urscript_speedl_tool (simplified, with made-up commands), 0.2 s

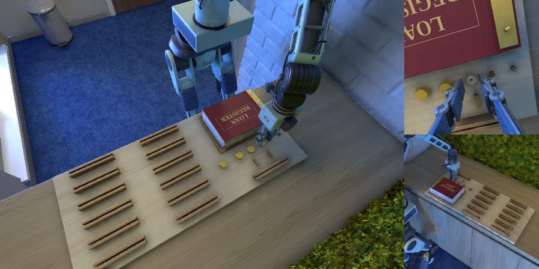R 230 627 340, 0 100 -1, 87 0 49, 29. Base. Camera 687, 2 87 49, 100 -3 0

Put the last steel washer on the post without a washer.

speedl(in_tool([0.003, 0.001, 0.055, 0.00, 0.00, 0.00]), a=5)
rq_move(202)
set_base([0.000, 0.000, 0.00])
